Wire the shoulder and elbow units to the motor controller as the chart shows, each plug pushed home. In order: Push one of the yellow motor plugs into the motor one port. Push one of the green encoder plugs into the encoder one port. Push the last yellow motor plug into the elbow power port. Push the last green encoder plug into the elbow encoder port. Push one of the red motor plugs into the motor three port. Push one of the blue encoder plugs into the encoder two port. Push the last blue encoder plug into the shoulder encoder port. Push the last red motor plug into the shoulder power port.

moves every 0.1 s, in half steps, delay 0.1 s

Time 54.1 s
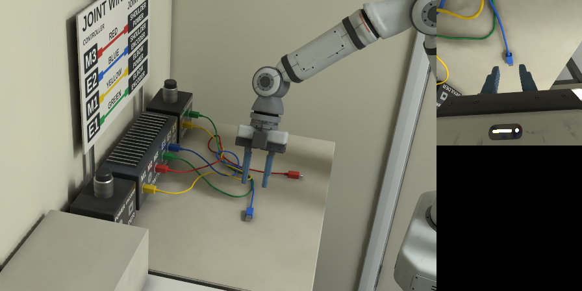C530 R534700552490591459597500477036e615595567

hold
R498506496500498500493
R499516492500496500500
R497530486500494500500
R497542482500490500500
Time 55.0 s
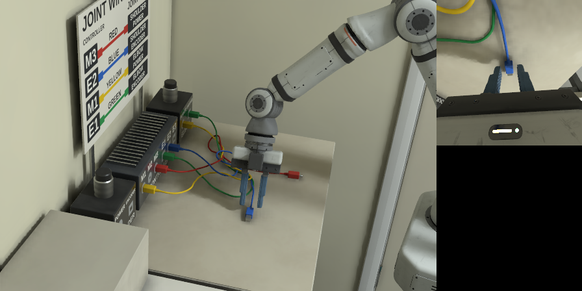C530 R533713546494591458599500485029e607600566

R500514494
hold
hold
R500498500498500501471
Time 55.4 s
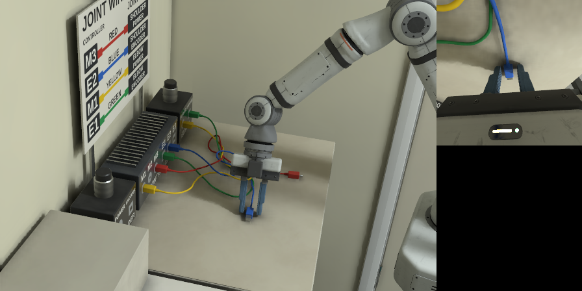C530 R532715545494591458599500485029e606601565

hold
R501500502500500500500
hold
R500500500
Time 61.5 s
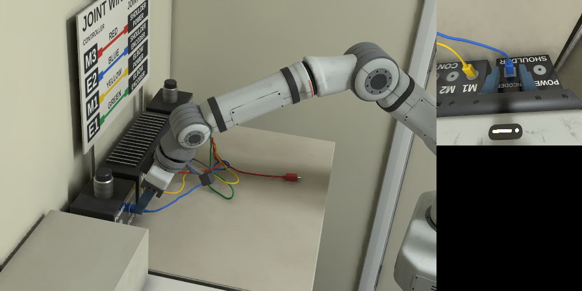C530 R473701529458591508481500402036e583623544

R569450530500452500500
R568468539500448500500
R563486543500448500500
R561496542499448498500
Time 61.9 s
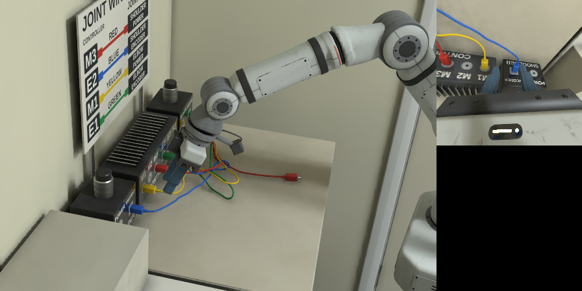C530 R489692537458590492520500402036e599606553

R561496542499448498500
R561496544502448499500
R564496545502446499500
R567496548500444500500
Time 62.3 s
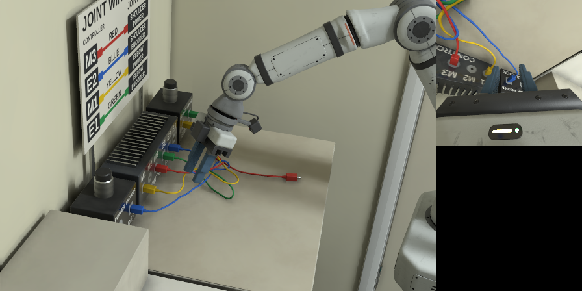C530 R500691545463591479551500414036e605601559

R571498551499440498500
R574496554500436500500
R573496552500436500500
R570496549502442499500
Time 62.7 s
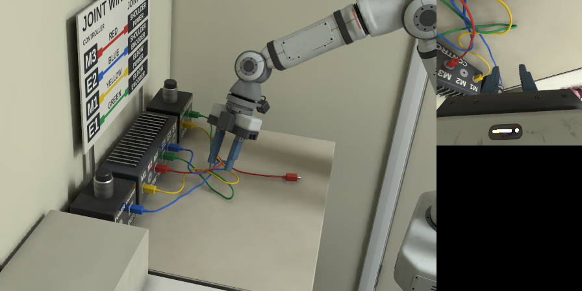C530 R517690557478590463586500449036e613597568

R555498540502456499500
R539498527501472497500
R524500516501486497500
hold
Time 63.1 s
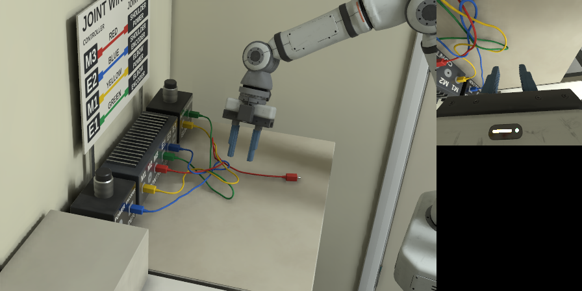C530 R526690564487591460595500470036e615596571

R503500503500498500500
hold
hold
hold
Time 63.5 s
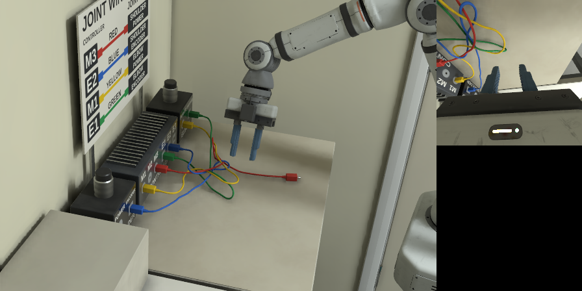C530 R526690564487590459596500471036e615596571

R508502508501486497500
R518504517500472496500
R525504524500454496500
R530504526500440494500
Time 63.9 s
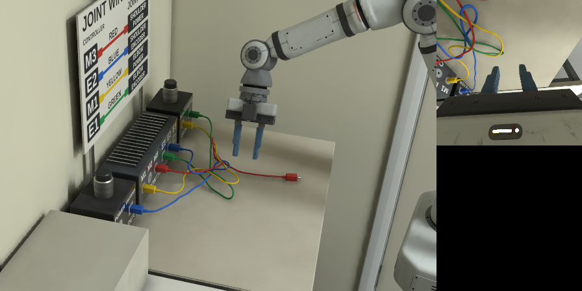C530 R529690567497591458599498490036e612597573

R534506529499434492500
R534506531501434491500
R536504529501434493500
R535506527504434494500
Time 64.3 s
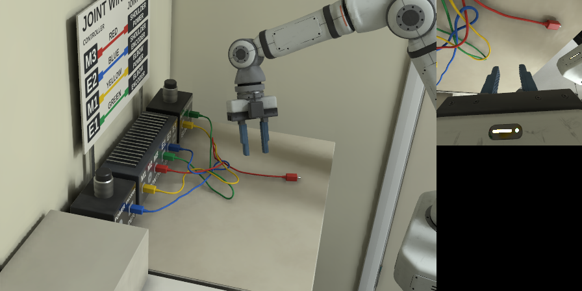C530 R537692574522590464592493538036e606601575

R535510527504434494500
R537512528504434494500
R537514526506434493500
R535516522507434495500
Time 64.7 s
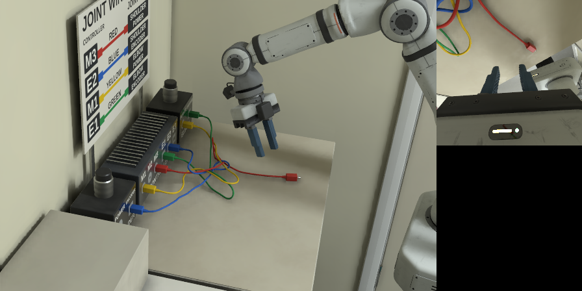C530 R543694579538590479568489573036e604603574

R532518519507440495500
R528518516506448498500
R525520514504466498500
R521516509502482499500
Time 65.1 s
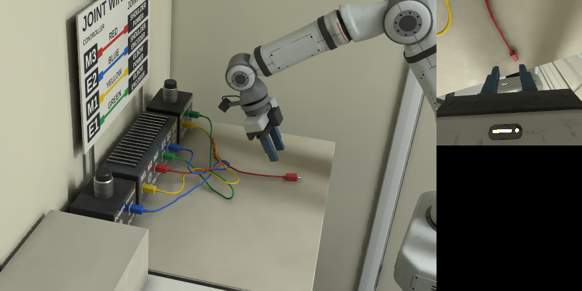C530 R550698583545589501531483594036e605602570

R511510506502492499500
hold
hold
hold
R506510500500500500497
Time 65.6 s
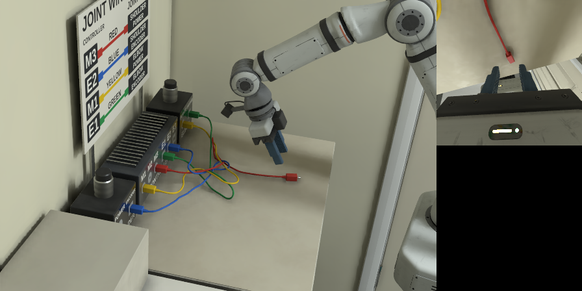C530 R552700584545589504527483595036e605601570

R513524501
R519536503500500500507
R523544503
R523546503
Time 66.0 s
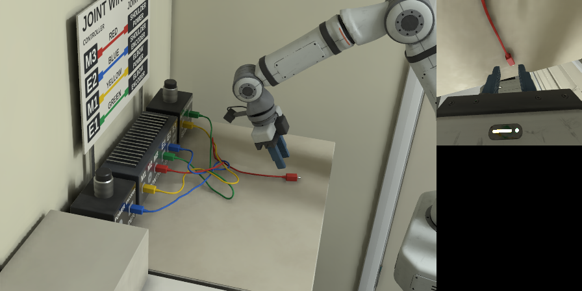C530 R555705584545589503527483595033e604602571

R521542504
R516530502
R512520502
hold
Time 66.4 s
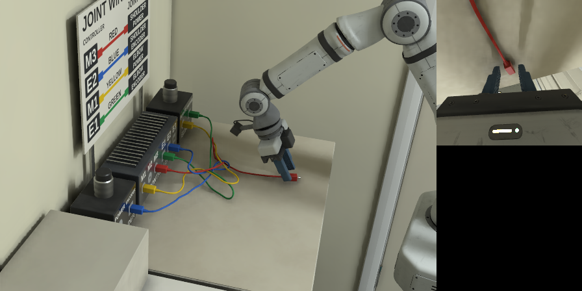C530 R559713585545589504527483595033e603603571

hold
hold
R500500500500500500467
R500500500
hold
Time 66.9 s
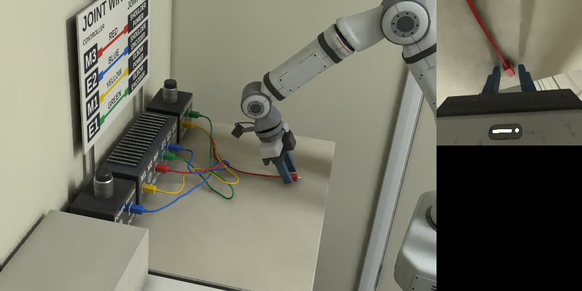C530 R559714585545589504527483595033e603603571

hold
hold
hold
hold
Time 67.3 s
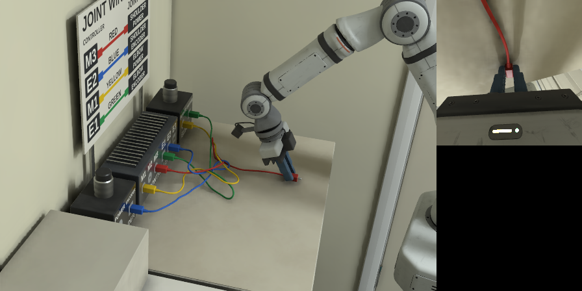C530 R559714585545589504527483595013e603603571

hold
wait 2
R497476497500502500500
R492448492500510500500
R485420485498528501500
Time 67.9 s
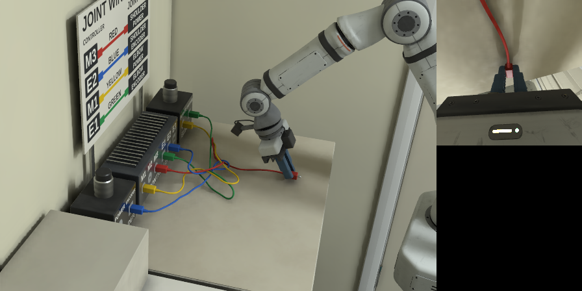C530 R558711585545589503529483594013e604602571

R477410477496548502500
R465420467496560502500
R456438455496564502500
R446460449496564502500
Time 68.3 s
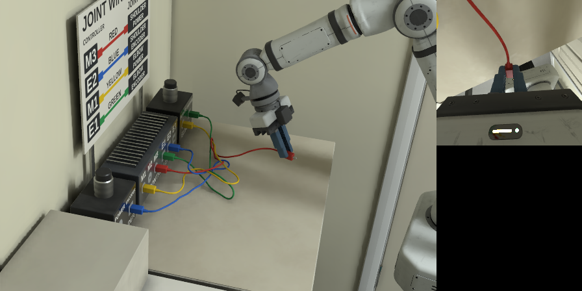C530 R553694579541590486560485578013e609599572

R442478444497564503500
R441492440497564503500
R438500439497566503500
R438502439497566503500
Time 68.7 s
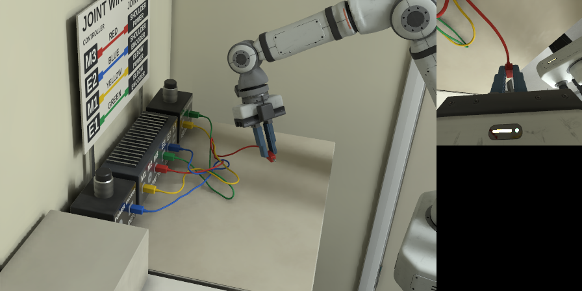C530 R539689565526590465592487537013e607600571

R438504439500566504500
R438504439500566504500
R438504439500564506500
R438504439500564506500
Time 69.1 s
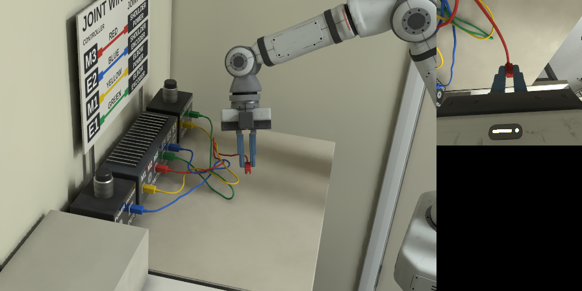C530 R527690553508590458599489496013e607600569

R438504439502566504500
R438502439502566504500
R438502439502566506500
R438502439502564506500
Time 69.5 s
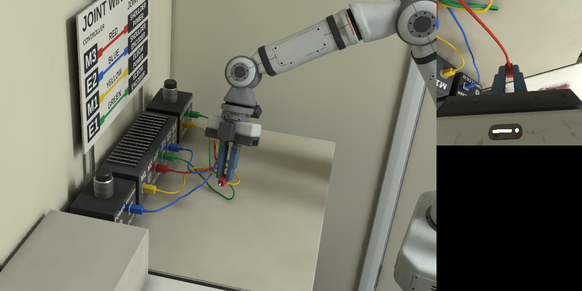C530 R513691539483591462583493445013e607599562

R441504440502562506500
R445504445502558504500
R448502448503554503500
R452502451503552503500
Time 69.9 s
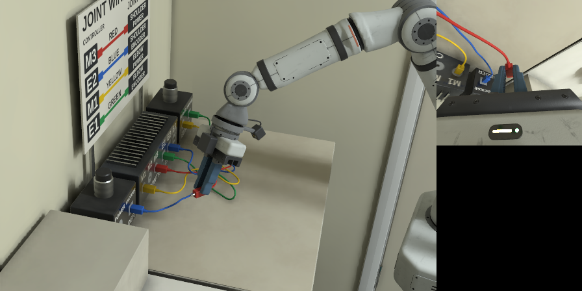C530 R501691527467591474553495415013e605601554

R452502451503550503500
R453504454503548501500
R452508457503548501500
R450518458503552501500
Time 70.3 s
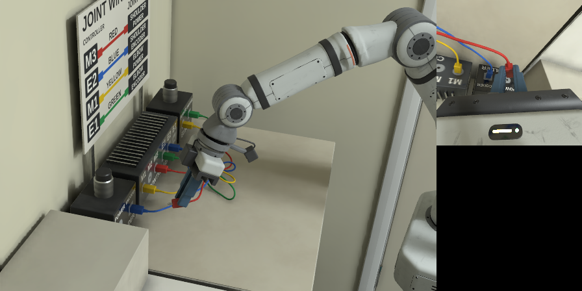C530 R491692517460591490520498402013e599607545

R449526460503552501500
R447540470503548501500
R451550481501542502500
R466544490501526502500
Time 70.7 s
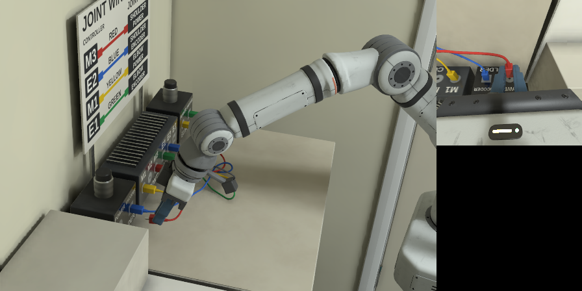C530 R480700511459591506485500401013e588620536

R478530498501512502500
R484514502
R484506504
hold
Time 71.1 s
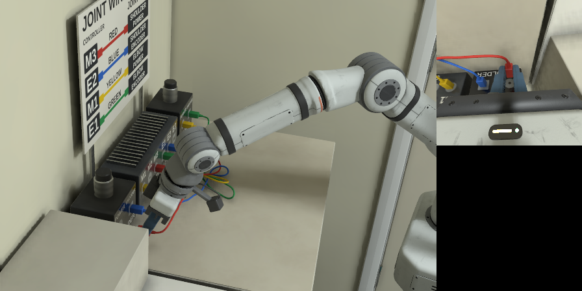C530 R476705511459591509479500402013e585625535

R496498502
hold
hold
R489500505500502500500
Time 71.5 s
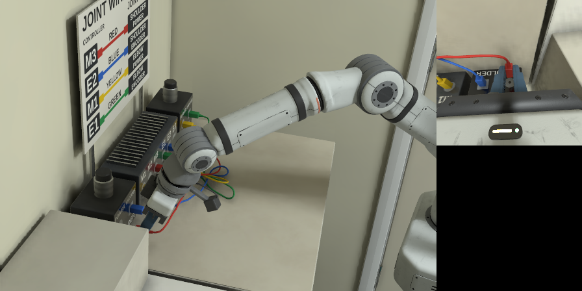C530 R475705511459591509479500402013e584626535

R478500509
R475500508
R479500507
R484498502
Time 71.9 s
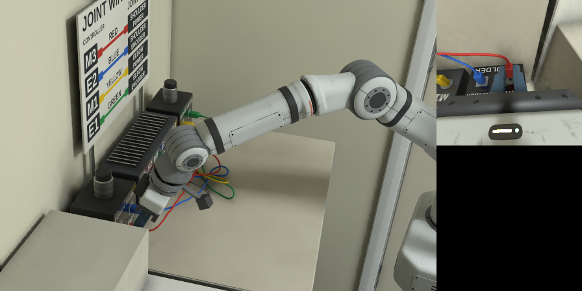C530 R471705513459591509479500402013e580630536

R486500502
R486498502
R486500502
R484500502
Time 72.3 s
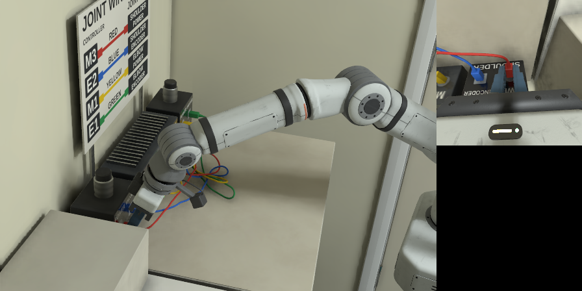C530 R468705513460591509478501402013e578633536

R480500504
hold
hold
R496500500
